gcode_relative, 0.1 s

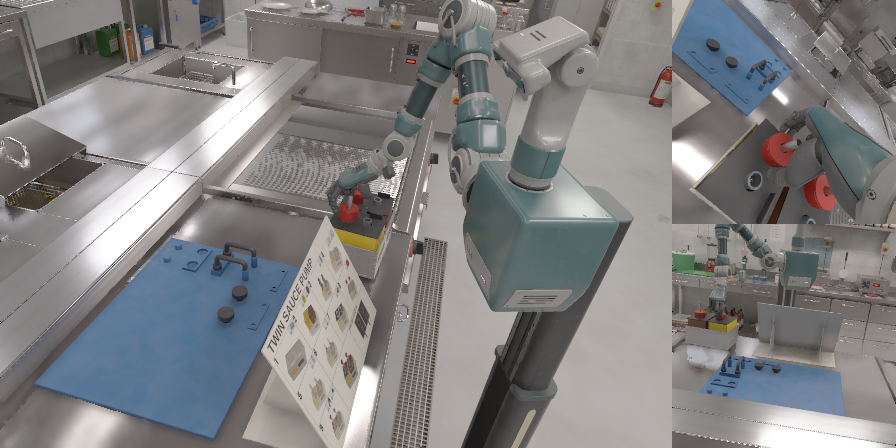R 275 -425 174, 0 1 -100, 98 -20 -1, 61, tips 15 9 124, 24 85 125, 6 85 125, -10 41 66, -21 39 59. Base. Camera 475 683 892, -12 -82 -57, -99 9 8

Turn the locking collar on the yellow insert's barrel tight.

G91 G1 X0.3 Y0.0 Z0.4 A0.0 B0.0 C3.3 S60.9
